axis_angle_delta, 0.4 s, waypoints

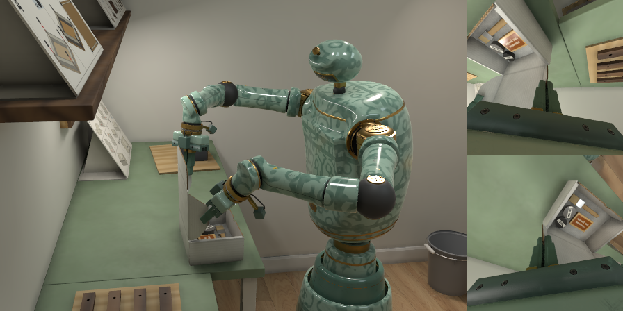R 569 -53 186, 12 13 -99, -69 73 1, 2. L 562 235 161, 49 -45 -75, 68 74 -1, 2. Base. Camera 779 1425 766, -22 -92 -33, -97 23 2

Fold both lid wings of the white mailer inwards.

right position: -1.1 2.5 0.1; rotation: -0.02 0.02 -1.00 34.2; gripper: 0.0
left position: -1.5 -3.2 -0.2; rotation: 0.01 0.02 1.00 34.1; gripper: 0.0
base: 0.0 0.0 0.0
